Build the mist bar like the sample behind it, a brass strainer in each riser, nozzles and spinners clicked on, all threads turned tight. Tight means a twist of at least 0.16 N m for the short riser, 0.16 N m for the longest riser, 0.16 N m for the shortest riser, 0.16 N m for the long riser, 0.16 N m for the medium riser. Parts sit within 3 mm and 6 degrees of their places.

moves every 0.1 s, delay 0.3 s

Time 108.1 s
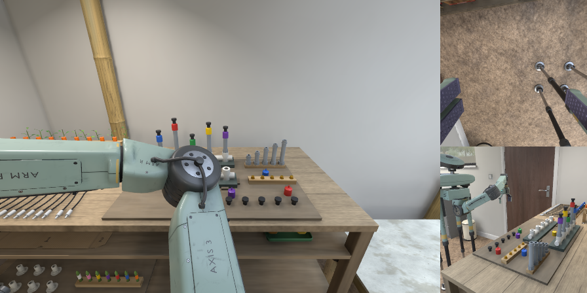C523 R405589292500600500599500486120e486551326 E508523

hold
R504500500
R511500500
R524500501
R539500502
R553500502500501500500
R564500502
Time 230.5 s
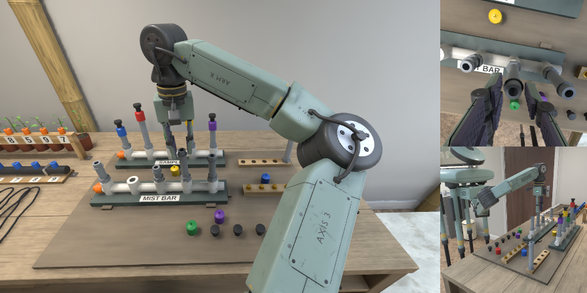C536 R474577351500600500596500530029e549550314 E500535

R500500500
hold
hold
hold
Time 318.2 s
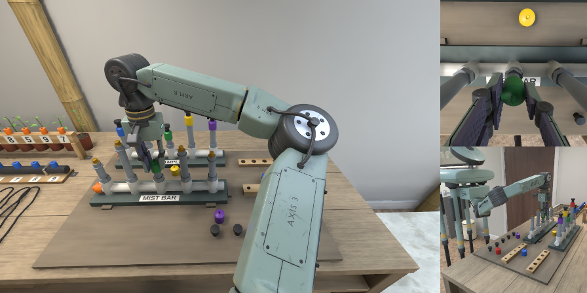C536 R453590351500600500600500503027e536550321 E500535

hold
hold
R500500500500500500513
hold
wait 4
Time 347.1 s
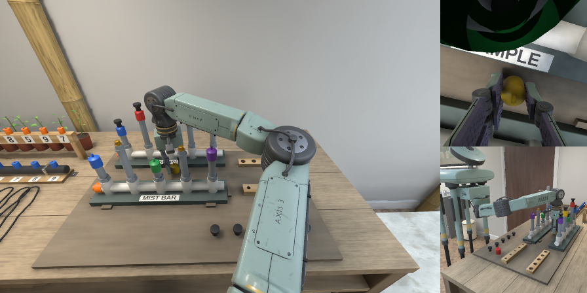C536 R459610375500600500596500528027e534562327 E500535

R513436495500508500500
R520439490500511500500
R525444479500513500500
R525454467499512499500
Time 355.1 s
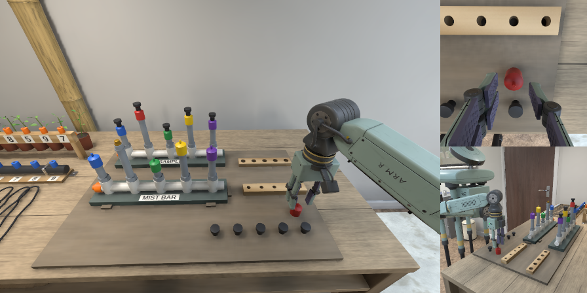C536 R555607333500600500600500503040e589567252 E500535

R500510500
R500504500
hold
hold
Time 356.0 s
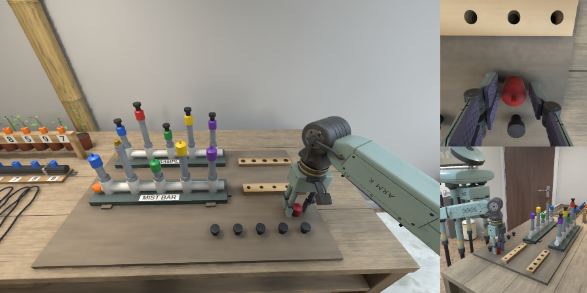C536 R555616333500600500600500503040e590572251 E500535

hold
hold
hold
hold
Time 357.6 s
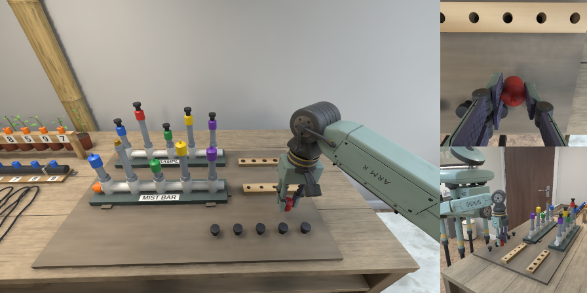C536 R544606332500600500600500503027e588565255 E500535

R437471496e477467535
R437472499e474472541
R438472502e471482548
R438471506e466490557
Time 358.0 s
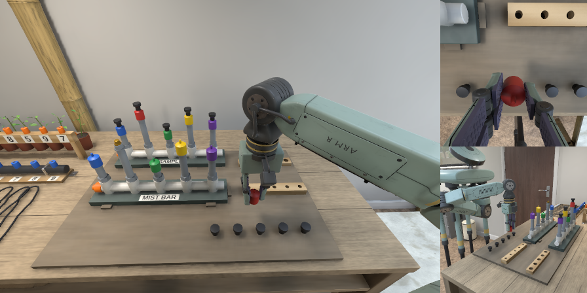C536 R518594328501600500600499503027e581552267 E500535

R438472510e461491557
R439472514e455492555
R441472517e450491548
R441472520e445494545
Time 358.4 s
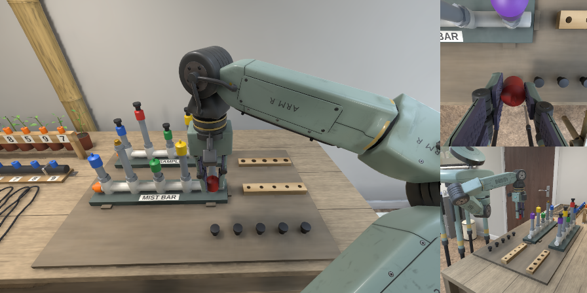C536 R492582329501600500600499503027e569543287 E500535

R441473523e441490537
R442474525e439495534
R443475526e437497529
R448481524
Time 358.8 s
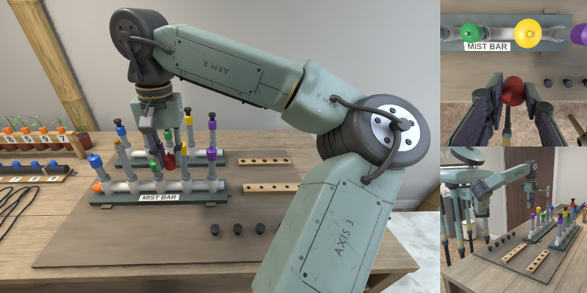C536 R467570335500600499600500503027e547539308 E500535

R454487521
R466496516
R477504511
R489508507
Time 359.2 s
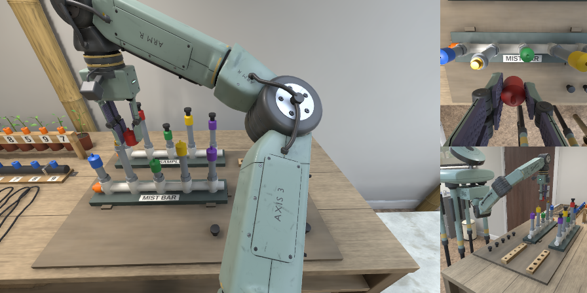C536 R441560346501600499600499503027e516536320 E500535

R496508503
R501505501
hold
hold
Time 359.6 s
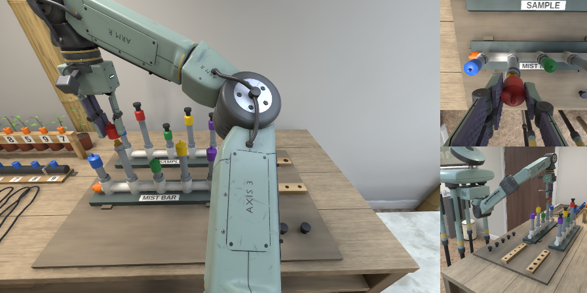C536 R433560350500600500600500503027e510537322 E500535

R500500500
R500501500
R500505500
R500510500
R500512500
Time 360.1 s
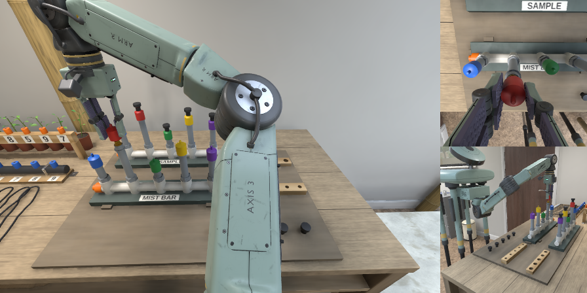C536 R433562350500600500600500503027e511537322 E500535

R500512500
R500510500
R500508500
R500508500
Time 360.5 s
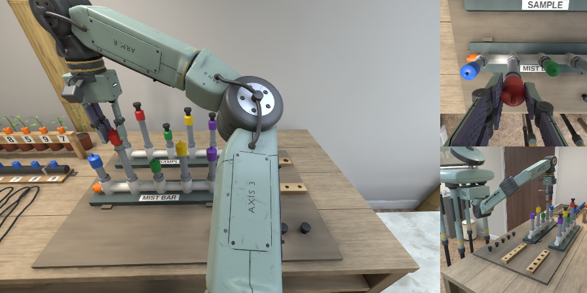C536 R433565350500600500600500503027e512538323 E500535

R500510500
R500510500
R500512500
R500514501
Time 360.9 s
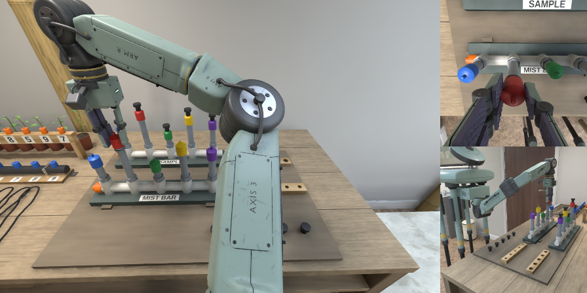C536 R433568350500600501600500503027e513540324 E500535

R500513501
R500514500
hold
hold
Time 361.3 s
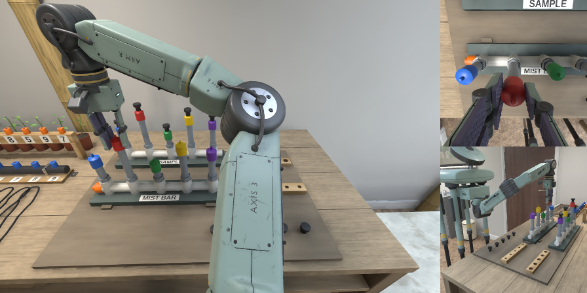C536 R432570350500600501600500503027e513541324 E500535

R500508501
R500503501
R500500500
R500498500
hold
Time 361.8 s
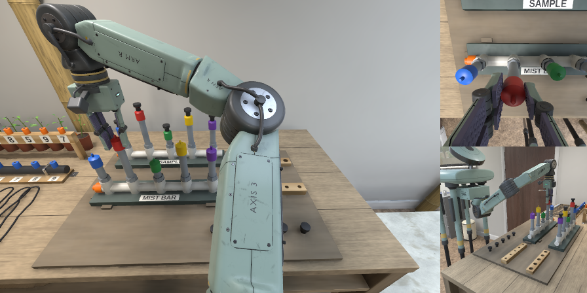C536 R432569350500600501600500503027e513541324 E500535

hold
R500500500
hold
hold
hold
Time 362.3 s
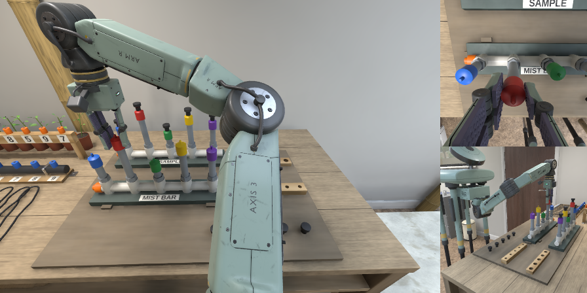C536 R433569350500600500600500503027e513541324 E500535

R500500500500500500513
hold
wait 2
R500499500
R500494500
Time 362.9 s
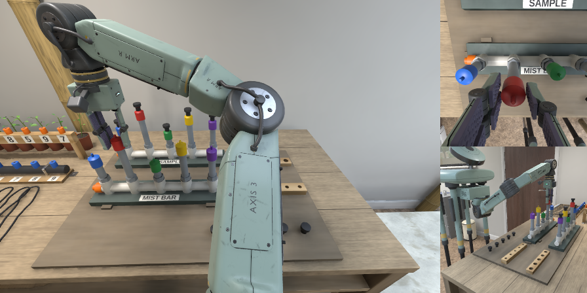C536 R433569350500600500600500503036e513541324 E500535

R500486500
R500476499
R501469496
R502475484
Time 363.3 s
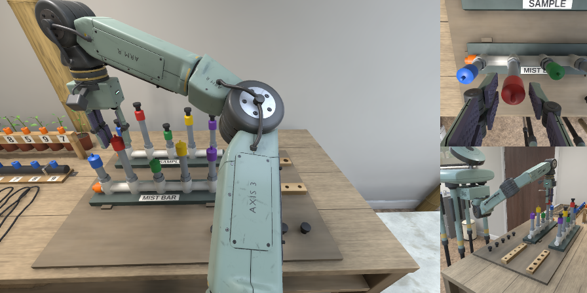C536 R433568350500600500600500503040e513540324 E500535

R506487470
R514503462
R523514461
R535527466
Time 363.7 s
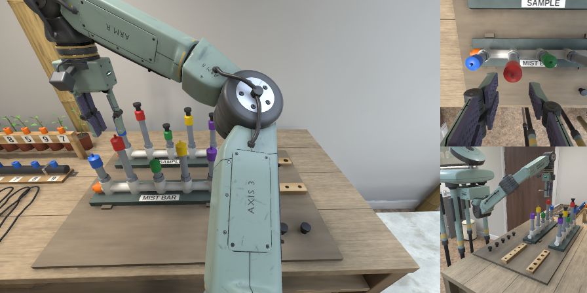C536 R433557346500600500600500503040e510536321 E500535

R545536471
R551542478e560525489
R554543482
R554543485
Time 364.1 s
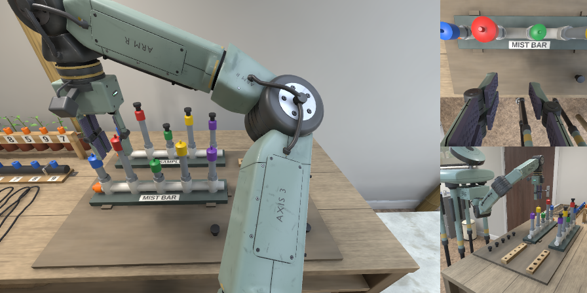C536 R444565331500600501600500503040e524537319 E500535

R553543487
R555545488e556530468
R554544488e554522456
R549540488e547511449
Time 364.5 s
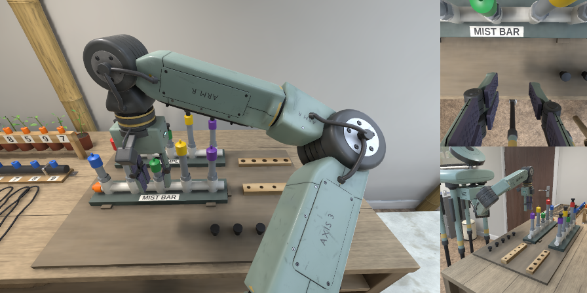C536 R466582324500600501600500503040e548548313 E500535

R544537490e539514452
R534529493e528517465
R524522495e518518478
R513514497
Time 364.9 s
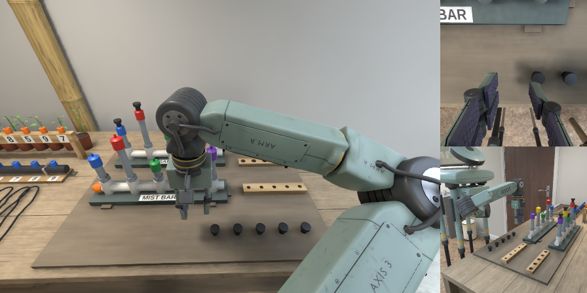C536 R487600319500600500600500503040e570558297 E500535

R505510499
R501506500
hold
hold
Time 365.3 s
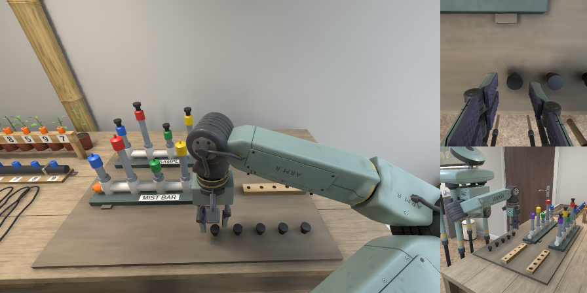C536 R496608317500600500600500503040e579565286 E500535

hold
R500504500
R500509500
R501515500
R501517500
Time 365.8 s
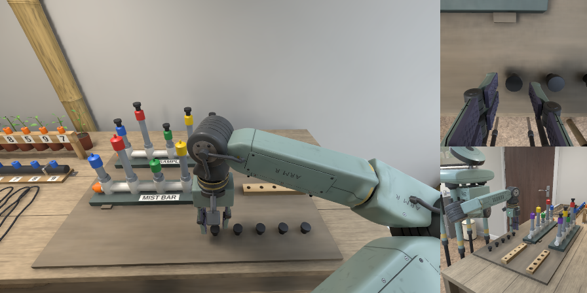C536 R497609317500600500600500503040e579566286 E500535

R500514500
R499509500
R500505500
hold
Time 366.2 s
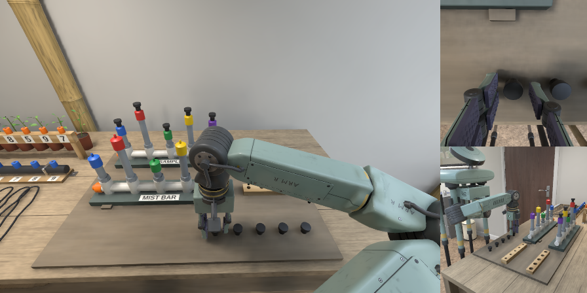C536 R497615317500600500600500503040e580569286 E500535

hold
R500499500500500500472
hold
hold
hold
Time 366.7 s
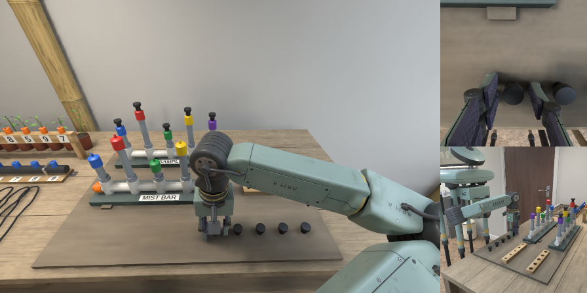C536 R497617317500600500600500503040e580570286 E500535

hold
hold
hold
hold
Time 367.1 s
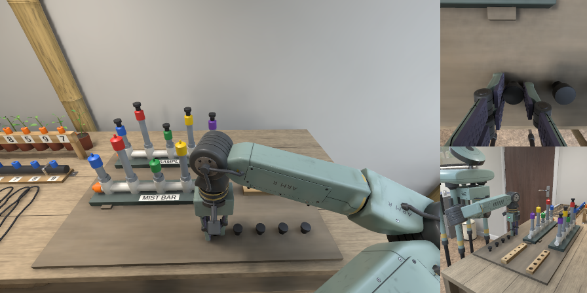C536 R497617317500600500600500503023e580570286 E500535

hold
hold
hold
hold
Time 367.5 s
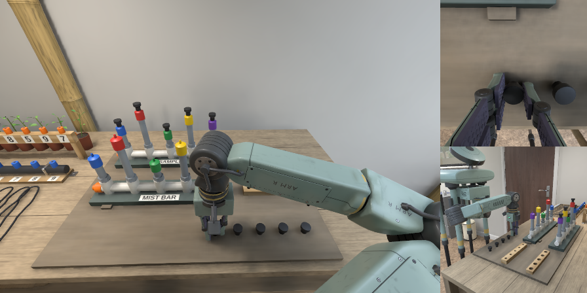C536 R497617317500600500600500503022e580570286 E500535

R500494500
R499486500
R493476501
R485469503
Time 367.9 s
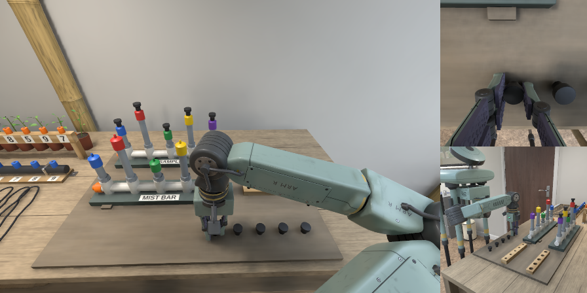C536 R497617317500600500600500503022e580570286 E500535

R469465506
R455465509e464463536
R444466510e454460540
R440468511e449463537
